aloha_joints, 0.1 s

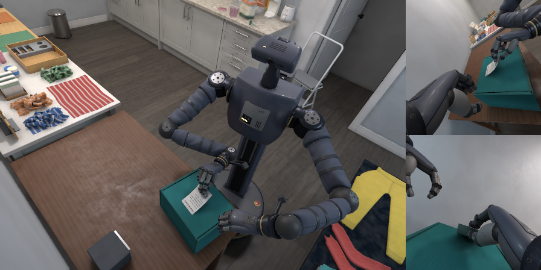R joints 62 19 -103 122 -33 -113 110, 493 -10 190, 81 10 -58, 58 -28 77, 0, tips 15 41 124, 23 51 125, 7 52 125, -11 43 56, -22 42 51. L joints 70 46 -59 85 -69 67 132, 580 154 238, 6 -25 -97, -20 95 -26, 31, tips 15 -24 124, 21 -70 125, 4 -70 126, -13 -71 122, -28 -72 109. Torso joints 702. Base. Camera 993 201 1057, -63 -32 -71, -55 83 11
[1.217, 0.807, -1.031, 1.481, -1.197, 1.174, 2.296, 0.33, 0.015, -0.024, 0.124, 0.021, -0.070, 0.125, 0.004, -0.070, 0.126, -0.013, -0.071, 0.122, -0.028, -0.072, 0.109, 1.082, 0.330, -1.801, 2.128, -0.572, -1.965, 1.924, 0.00, 0.015, 0.041, 0.124, 0.023, 0.051, 0.125, 0.007, 0.052, 0.125, -0.011, 0.043, 0.056, -0.022, 0.042, 0.051, 0.702, 0.000, 0.000, 0.000]

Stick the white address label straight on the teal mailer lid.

[1.235, 0.756, -1.062, 1.478, -1.234, 1.173, 2.322, 0.23, 0.015, -0.029, 0.124, 0.021, -0.066, 0.125, 0.004, -0.064, 0.126, -0.013, -0.066, 0.122, -0.028, -0.067, 0.109, 1.060, 0.337, -1.783, 2.129, -0.582, -1.952, 1.909, 0.00, 0.015, 0.051, 0.120, 0.022, 0.043, 0.122, 0.005, 0.046, 0.122, -0.011, 0.043, 0.055, -0.021, 0.042, 0.051, 0.703, 0.000, 0.000, 0.000]
